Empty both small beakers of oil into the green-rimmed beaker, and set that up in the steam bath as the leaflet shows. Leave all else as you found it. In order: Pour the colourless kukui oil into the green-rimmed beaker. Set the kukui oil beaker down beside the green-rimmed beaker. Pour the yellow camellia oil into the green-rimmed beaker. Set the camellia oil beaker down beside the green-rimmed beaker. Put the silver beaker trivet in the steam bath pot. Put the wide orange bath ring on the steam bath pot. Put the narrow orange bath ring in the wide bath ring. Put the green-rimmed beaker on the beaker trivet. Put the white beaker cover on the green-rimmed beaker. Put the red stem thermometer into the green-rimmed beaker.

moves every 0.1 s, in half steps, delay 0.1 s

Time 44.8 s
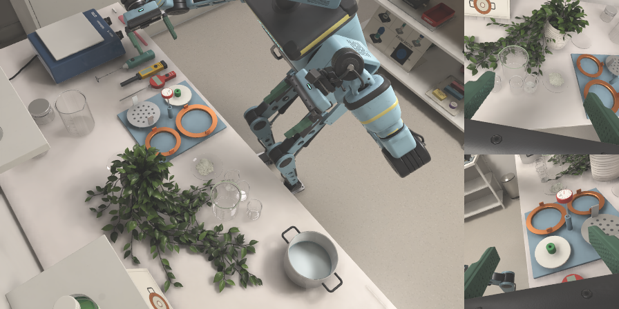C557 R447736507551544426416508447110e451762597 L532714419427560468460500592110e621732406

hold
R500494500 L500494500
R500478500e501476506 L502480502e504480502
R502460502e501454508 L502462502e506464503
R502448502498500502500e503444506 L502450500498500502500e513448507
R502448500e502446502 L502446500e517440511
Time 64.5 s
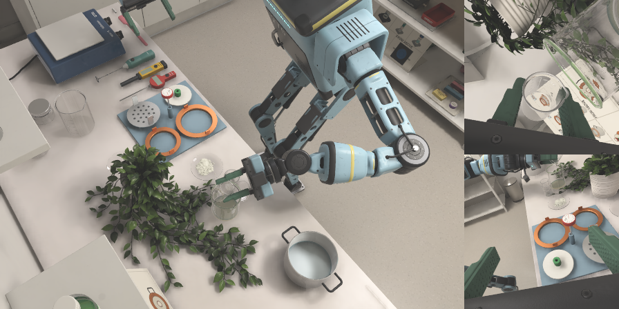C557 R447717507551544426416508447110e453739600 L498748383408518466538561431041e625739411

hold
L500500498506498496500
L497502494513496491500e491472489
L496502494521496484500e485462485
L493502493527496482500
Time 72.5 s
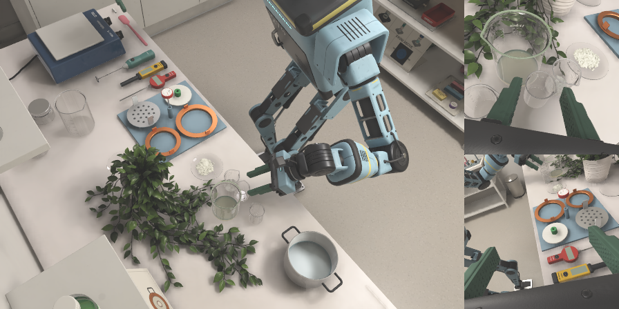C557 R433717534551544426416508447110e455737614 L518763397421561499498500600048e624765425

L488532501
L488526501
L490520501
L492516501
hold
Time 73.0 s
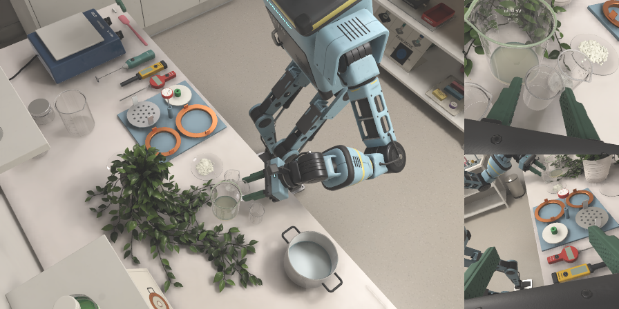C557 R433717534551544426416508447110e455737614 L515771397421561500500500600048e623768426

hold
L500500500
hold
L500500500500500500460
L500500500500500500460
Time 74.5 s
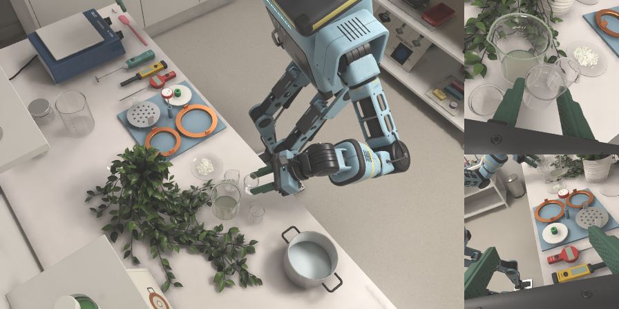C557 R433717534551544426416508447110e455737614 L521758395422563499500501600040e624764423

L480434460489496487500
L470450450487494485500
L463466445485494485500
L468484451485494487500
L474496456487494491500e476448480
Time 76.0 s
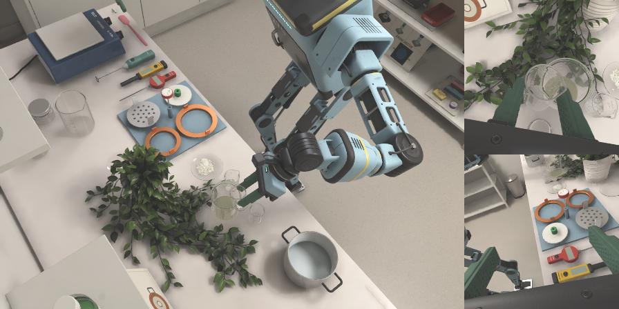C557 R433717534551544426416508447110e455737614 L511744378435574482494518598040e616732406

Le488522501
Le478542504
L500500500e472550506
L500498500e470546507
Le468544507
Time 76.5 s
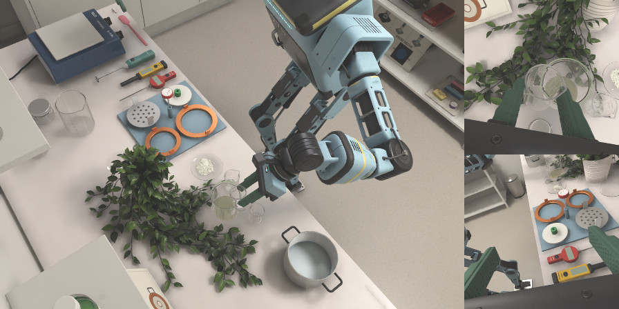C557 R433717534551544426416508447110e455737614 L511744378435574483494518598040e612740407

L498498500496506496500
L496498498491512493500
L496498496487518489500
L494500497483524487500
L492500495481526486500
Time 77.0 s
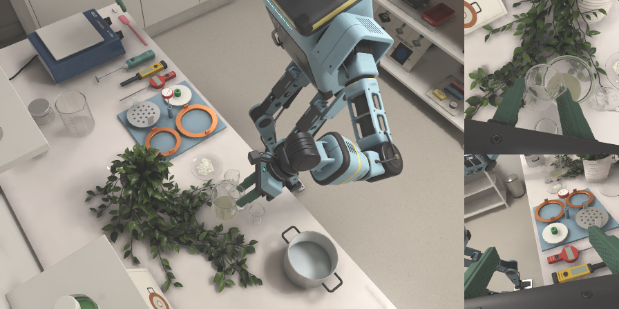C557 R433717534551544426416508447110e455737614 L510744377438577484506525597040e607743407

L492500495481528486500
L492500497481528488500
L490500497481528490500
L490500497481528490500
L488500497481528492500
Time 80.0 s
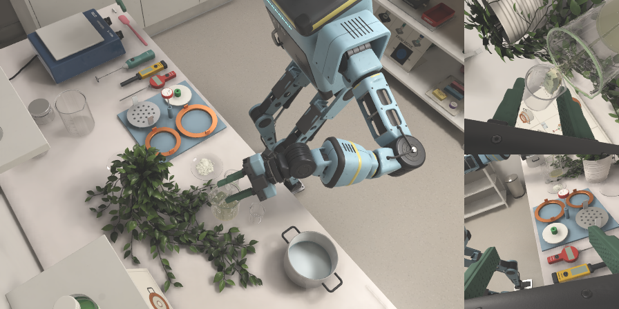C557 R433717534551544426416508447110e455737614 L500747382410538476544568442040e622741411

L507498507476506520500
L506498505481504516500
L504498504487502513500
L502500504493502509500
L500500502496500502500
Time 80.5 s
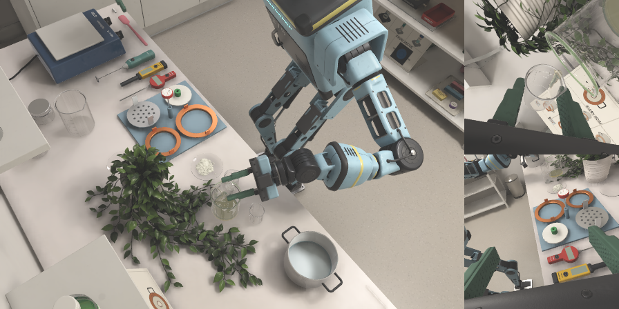C557 R433717534551544426416508447110e455737614 L501747384405519475531562428040e627751417

hold
L500500500500500500500
L500500500
hold
hold
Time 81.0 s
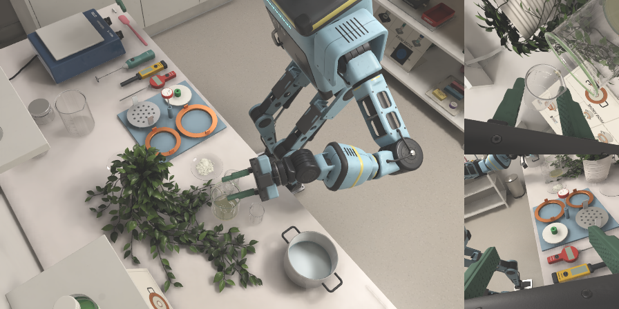C557 R433717534551544426416508447110e455737614 L501747384405518475531561427040e627752417

hold
hold
hold
hold
hold
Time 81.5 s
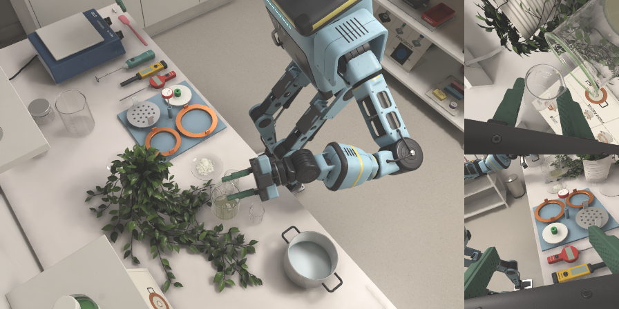C557 R433717534551544426416508447110e455737614 L501747384405518475531561427040e627752417

hold
hold
hold
hold
L498500498506498496500
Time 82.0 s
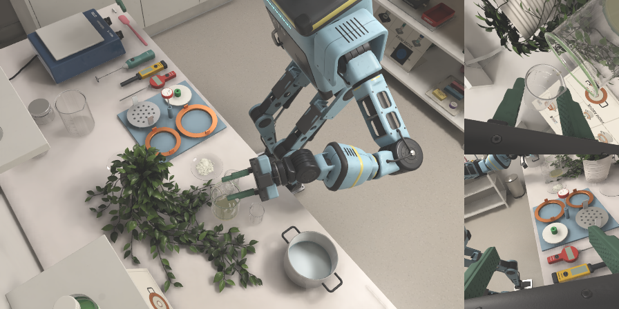C557 R433717534551544426416508447110e455737614 L501747384405518475531561427040e627752417

L496500494513496489500
L495502492521496482500
L493504493524494480500
L493502491526492478500
L495504490526492478500
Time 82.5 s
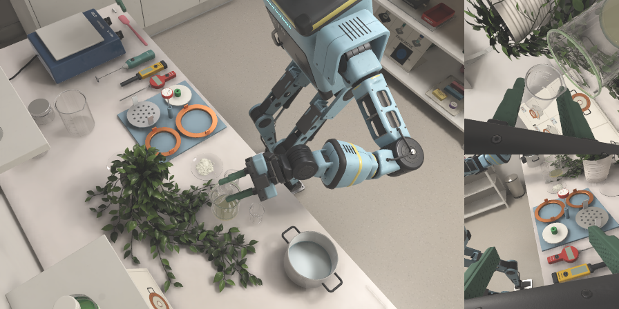C557 R433717534551544426416508447110e455737614 L500747382409535475542568440040e624746413

L497504490526490480500
L497504488528488480500
L497500488528486480500
L497498490529484481500
L499498492527484484500
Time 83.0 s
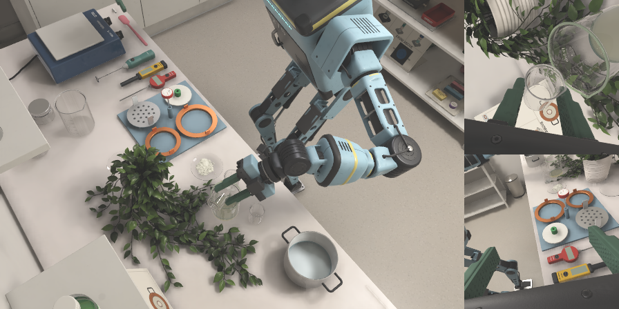C557 R433717534551544426416508447110e455737614 L499748379421557478561571465040e617736407

L501496492527482486500
L503494494527480486500
L503494494527480488500
L503494492525478490500
L505494494525476490500
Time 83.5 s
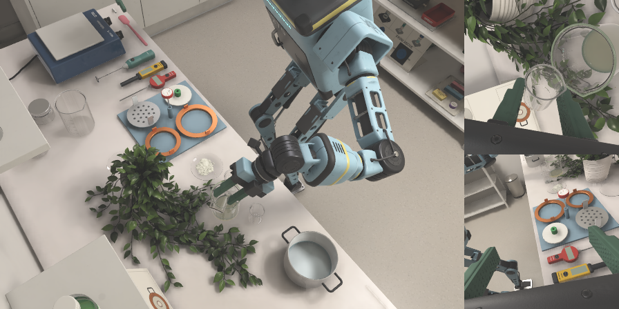C557 R433717534551544426416508447110e455737614 L500747377433572482573568496040e606738405

L508494495525474492500
L508494495524474494500
L508494495524472496500
L508494495524472496500
L510496495522472498500
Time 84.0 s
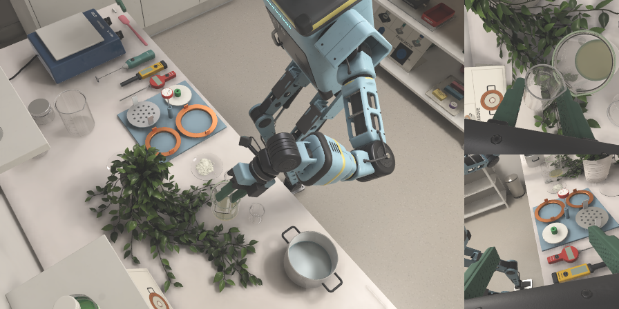C557 R433717534551544426416508447110e455737614 L502745376441579484574561530040e599738404

L512498497522472500500
L512496499522470500500
L510496499520470500500
L510498499520472502500
L510498501520472504500
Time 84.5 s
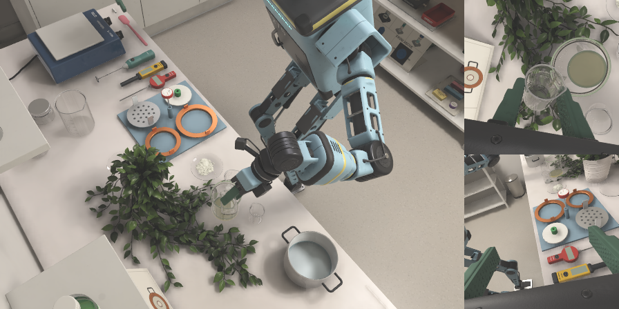C557 R433717534551544426416508447110e455737614 L504744376445582485561551561040e598738404

L512498501521470506500
L512498501521470508500e512508503
L512500503521470508500
L514500505521472508500
L523498508521476510500
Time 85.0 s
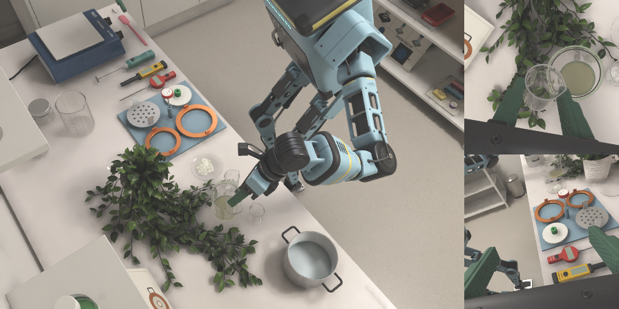C557 R433717534551544426416508447110e455737614 L508744376444581485537540584040e601739404

L531498515523478512500
L538500523523482514500e548522516
L541504529523486516500e536552525
L541518535523488516500e537566533
L540530541526488518500e542574543
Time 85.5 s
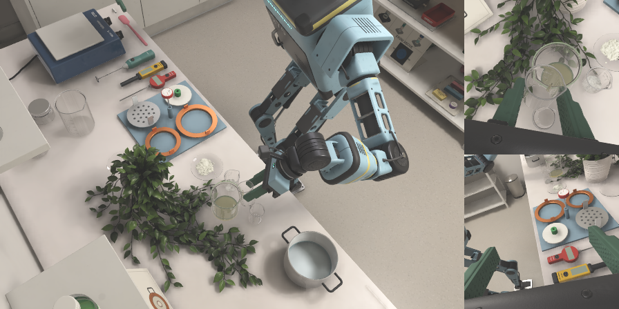C557 R433717534551544426416508447110e455737614 L517744382435575491516525596040e612744408

L536544547528488520500
L528556550526488520500
L514564547521488516500
L499564540517492513500
L488558527513496509500
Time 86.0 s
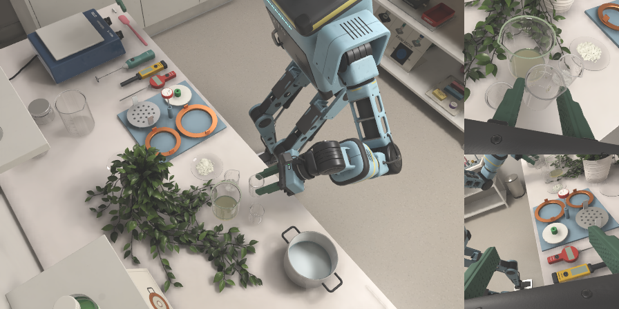C557 R433717534551544426416508447110e455737614 L524758395423564499502504600040e620767424

L479550514506498505500
L476544506502498502500
L478534504
L486524501
L494516501
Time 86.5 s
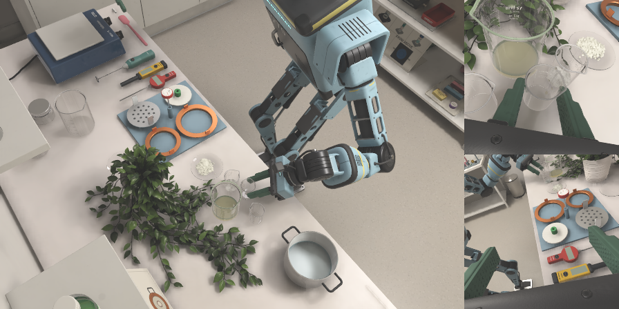C557 R433717534551544426416508447110e455737614 L518770398421561500500500600040e619775431

L498510500
hold
hold
hold
hold
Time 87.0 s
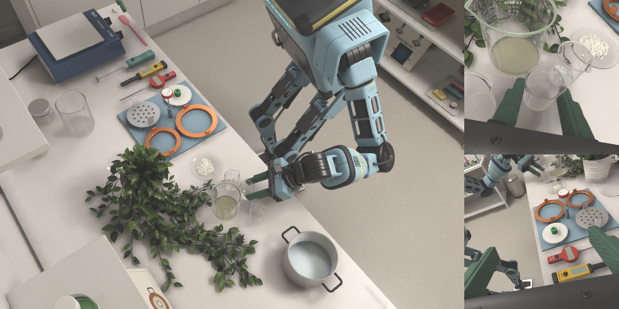C557 R433717534551544426416508447110e455737614 L518772397421561500500500600040e619776432

hold
hold
hold
L500498500500500500512
L500496500
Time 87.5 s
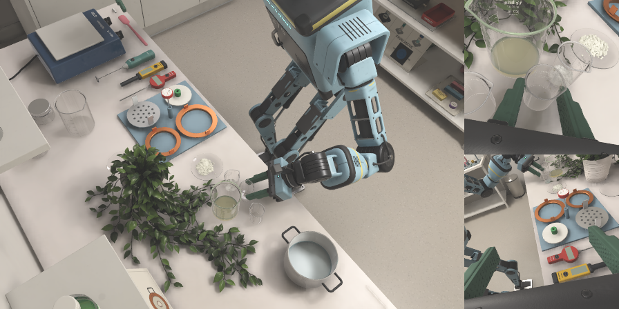C557 R433717534551544426416508447110e455737614 L518772397421561500500500600040e619776432

L506488499
L512478501
L518464500502500500500
L518454502e501488488
L505446512502498498500
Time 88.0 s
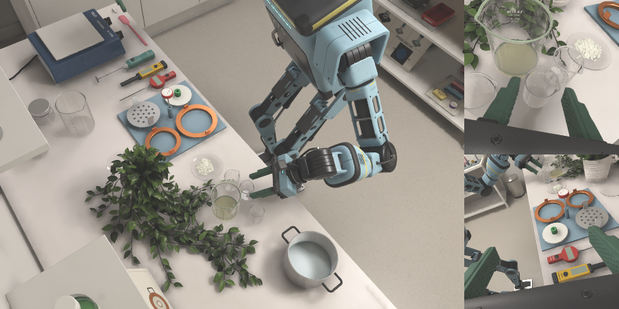C557 R433717534551544426416508447110e455737614 L521765398421561500500499600052e620774431

L486446523502494496500
L463450535501492492500
L446456545503490490500
L436462552505488490500e441448443
L432464554505488490500e425450448
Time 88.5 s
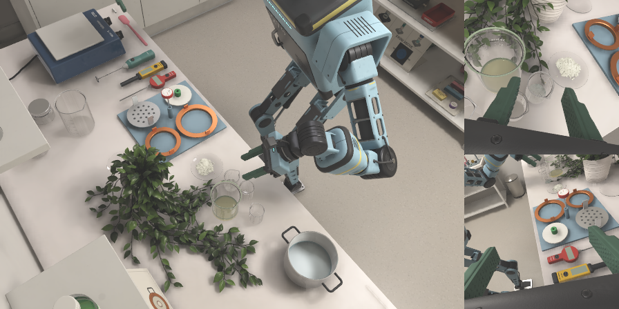C557 R433717534551544426416508447110e455737614 L512752406425566496493497600052e615765420

L432468554503488490500e410458460
L432472552503488490500e386480480
L428480554505488488500e371494495
L423482557505488488500e366490505
L421486561503488488500e378470506
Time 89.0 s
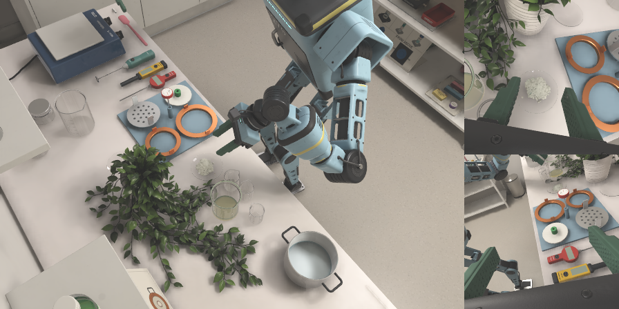C557 R433717534551544426416508447110e455737614 L493745420434575491480495598052e587756411

L421488563503486488500e396448503
L423492561505486488500e406436504
L421496563505486488500e405438514
L421500563505486488500e408444526
L421502565505486488500e409446536
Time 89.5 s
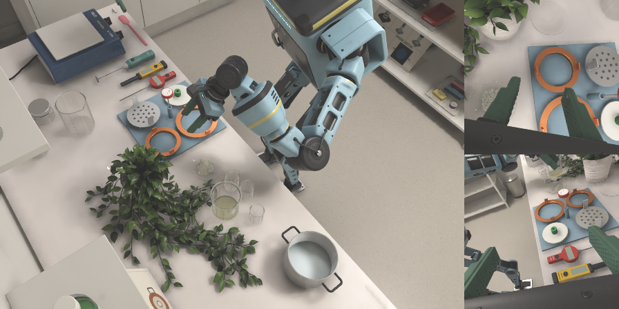C557 R433717534551544426416508447110e455737614 L471743437446583485466495594052e558743413

L425506565505488488500e415450543
L427512566505488488500e416464555
L425514567505486488500
L425520567505486488500
L426522571505486488500
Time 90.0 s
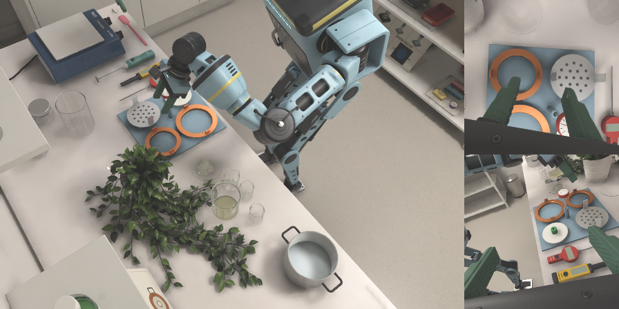C557 R433717534551544426416508447110e455737614 L450745454459589482453496588052e533732426

L430526568505488488500
L432528568505488490500
L433528566503488490500
L441526557503490492500
L452522546503492492500
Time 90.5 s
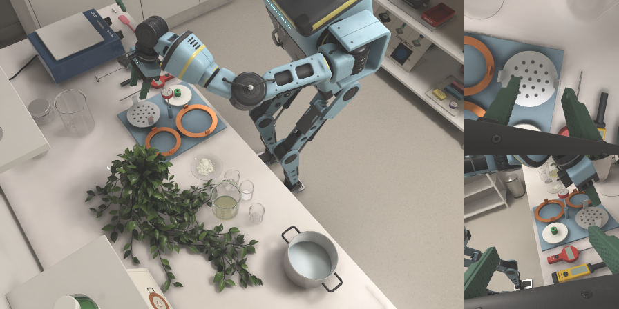C557 R433717534551544426416508447110e455737614 L431752472472594481442499582052e515725451

L470514529504494496500
L489506513
hold
hold
hold
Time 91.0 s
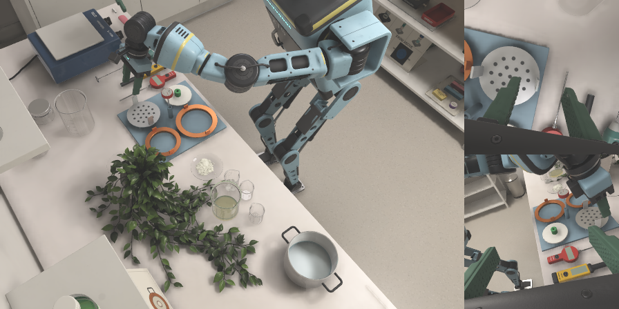C557 R433717534551544426416508447110e455737614 L426754477475595482439500579052e510721464

hold
L500514500500500500464
L502528500
L504538500
L502540500
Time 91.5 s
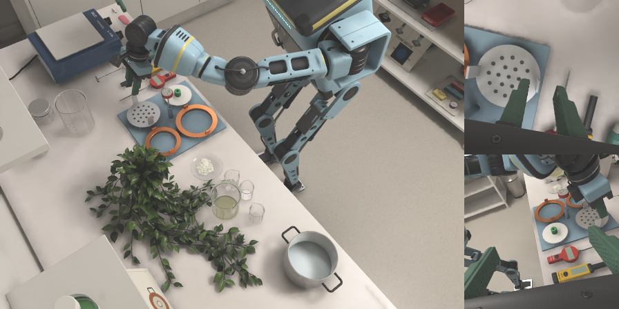C557 R433717534551544426416508447110e455737614 L426758477475595482439499580024e511723464

L502538498
L502530500
L500522500
L500516500
hold
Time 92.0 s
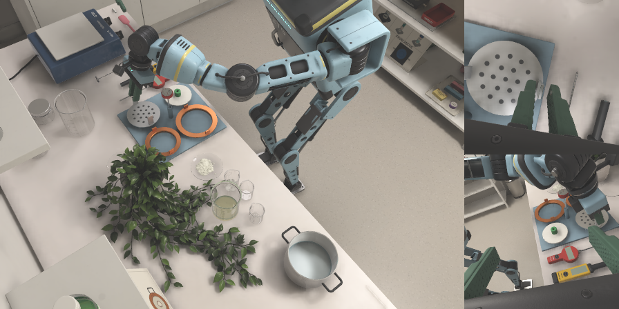C557 R433717534551544426416508447110e455737614 L426766477475595482439499580016e512728462

hold
L500500500
hold
L500500500500500500484
hold
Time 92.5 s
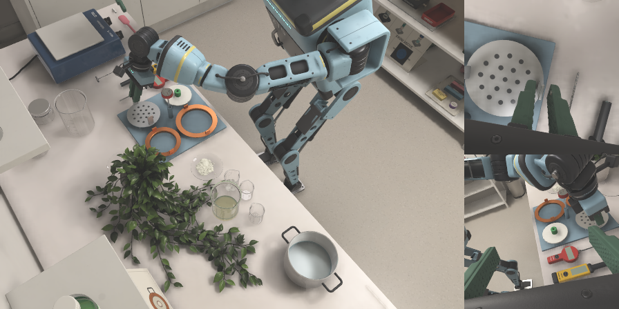C557 R433717534551544426416508447110e455737614 L426767477475595482439499580016e512729462

hold
hold
L500498500
L500486500
L500470496
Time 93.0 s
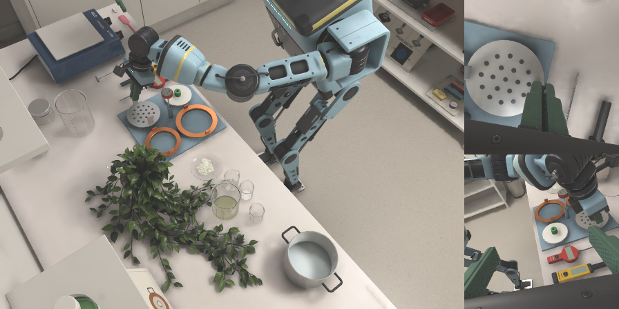C557 R433717534551544426416508447110e455737614 L426767477475595482439500579003e512729462

L499452486
L498440474
L498432458
L503430446
L517436438
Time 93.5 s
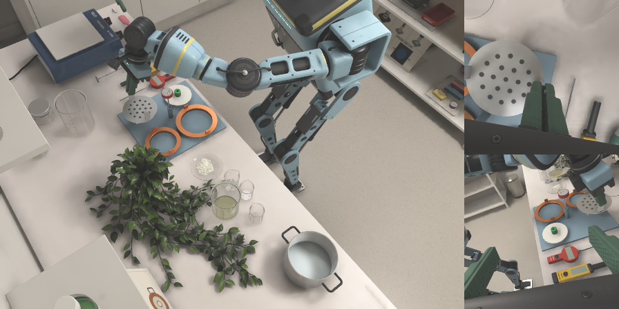C557 R433717534551544426416508447110e455737614 L426752470475595482439499580003e511721460

L535444439
L555452441498500498500e528504431
L572458446e539508420
L580466447e554492407
L584468447e564474404
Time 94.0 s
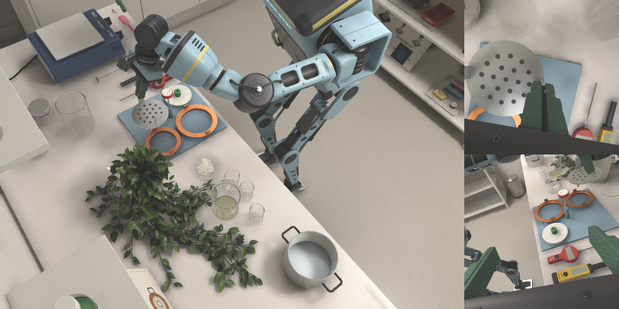C557 R433717534551544426416508447110e455737614 L440738454475595481439500580003e518718444

L586470448e571460410
L586470450e579452417
L586474446e584452425
L583480443e589450434
L581490437e593464440
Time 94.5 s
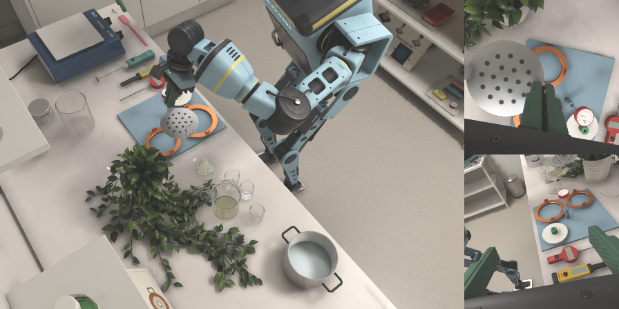C557 R433717534551544426416508447110e455737614 L463730440475595481439500580003e539708420

L579492433
L578502429
L576502429
L576504429
L576502429
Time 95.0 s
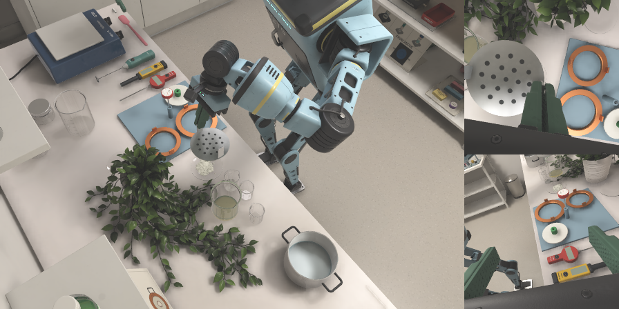C557 R433717534551544426416508447110e455737614 L485730422475595481439500580003e563705407

L576500429
L578502429
L576502429
L574504427
L574506427
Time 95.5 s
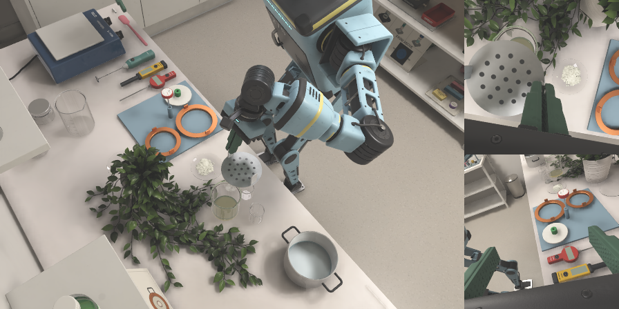C557 R433717534551544426416508447110e455737614 L506730403475595481439500580003e587709401

L574508427
L572510428
L572514426
L568520426
L566526426
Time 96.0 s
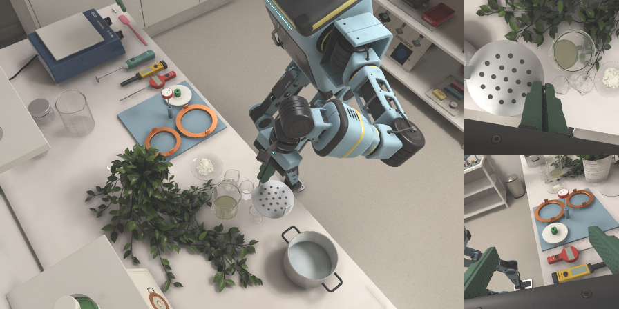C557 R433717534551544426416508447110e455737614 L527733383475595482440500580003e608713403

L564528426
L562532424
L560534427
L556532433
L547526444
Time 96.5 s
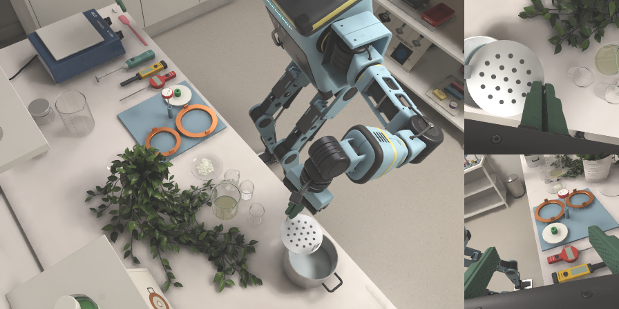C557 R433717534551544426416508447110e455737614 L544742363475595482440500580003e622715407

L536520455
L520512476
hold
L500500500
hold
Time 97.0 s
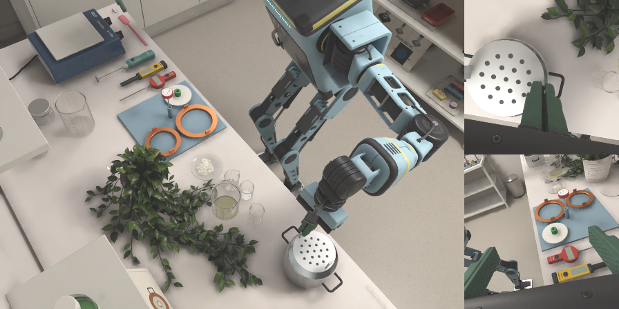C557 R433717534551544426416508447110e455737614 L551746355475595481439500580003e625715408

hold
L504512500
L506524499498502498500
L506536499
L504544502
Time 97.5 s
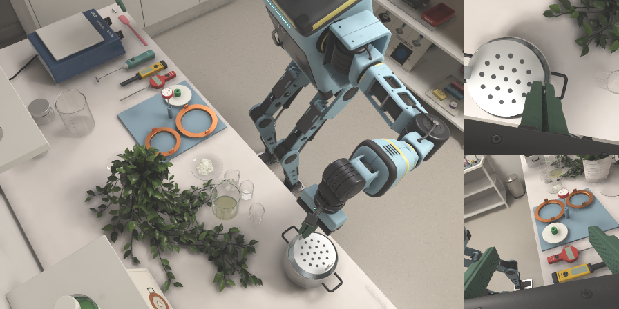C557 R433717534551544426416508447110e455737614 L552750355476595481440501580003e626715409

L502548500
L500548500
L500546500
L500540502
L500532502
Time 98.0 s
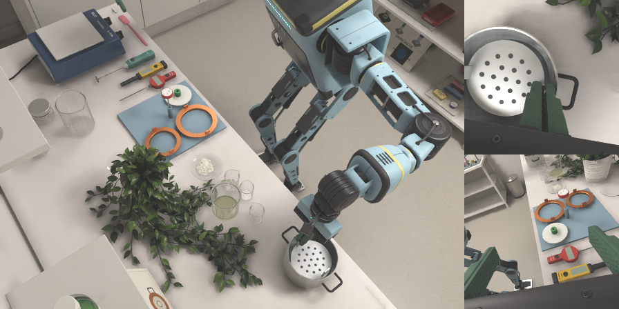C557 R433717534551544426416508447110e455737614 L552763355476595481440501580003e628715410

L502524500
L502518500
L500510500
L500504500
L500502500
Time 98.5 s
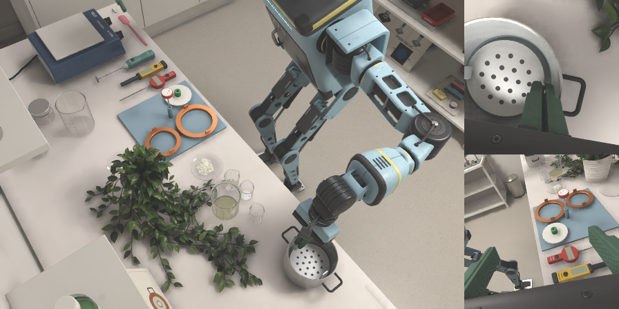C557 R433717534551544426416508447110e455737614 L552768355476595481440501580003e629715410

hold
hold
L500502500500500500510
L500502500498500500505
L498496502
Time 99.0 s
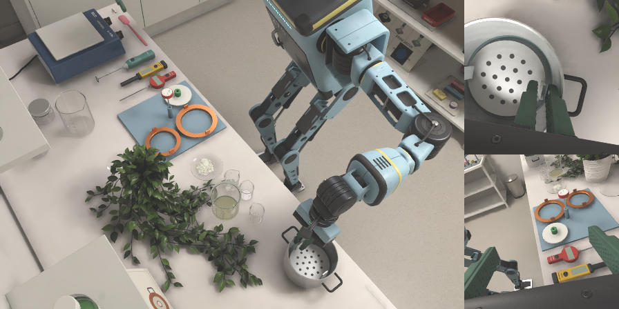C557 R433717534551544426416508447110e455737614 L553768355476595481440501580013e629715410

L498486504
L496468504500500500500
L496448502
L495444506
L487444517500500502500
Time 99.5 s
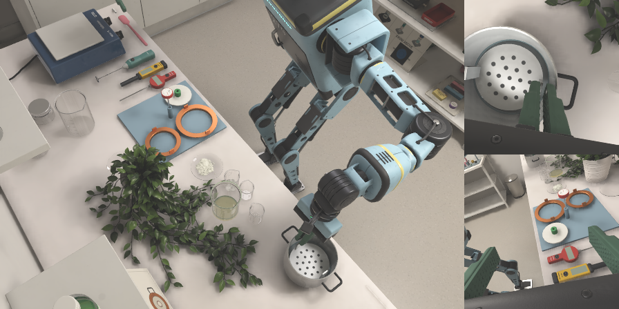C557 R433717534551544426416508447110e455737614 L552760355476595480440502580006e629715410

L473448532498500504500
L458454552496500504500
L446464569495500506500
L441476579495500506500
L437486584495500508500
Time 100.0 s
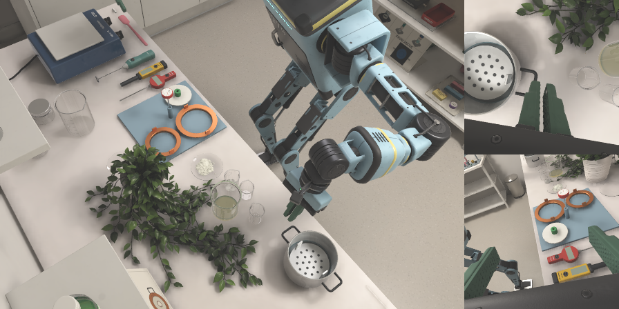C557 R433717534551544426416508447110e455737614 L541748368472593477440502580006e627715409

L437494588495500508500
L437498590495500508500
L439502590495500508500
Re500500500 L439506590495500508500e457500486
L441508587495500508500
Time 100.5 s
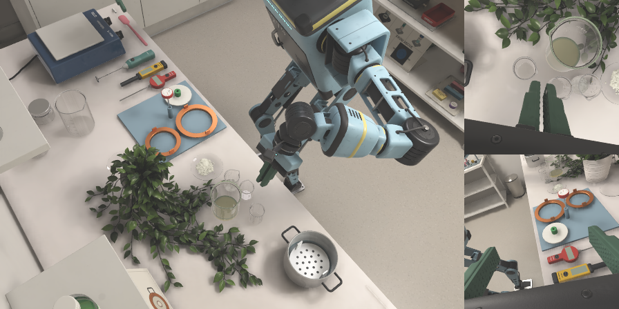C557 R433717534551544426416508447110e455737614 L524747392465589471439502580006e619716406

L439508590495500510500
L441514589497502508500
L443514589495502508500
L443514589495500508500e413502491
L445514589495500508500
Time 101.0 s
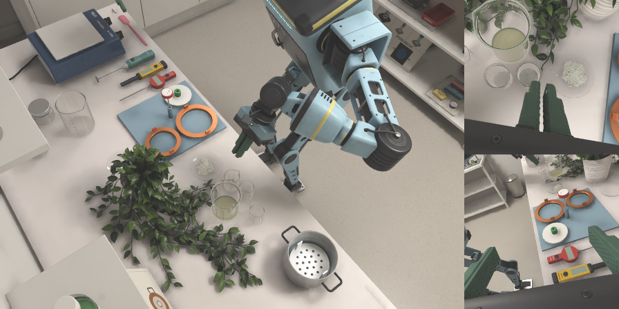C557 R433717534551544426416508447110e455737614 L507750416458584467440501580006e601717402

L445512589495500508500
L446516591495500508500
L444514591495500508500e385508520
L445514589495500508500e386506530
L446514591495500508500e385510540
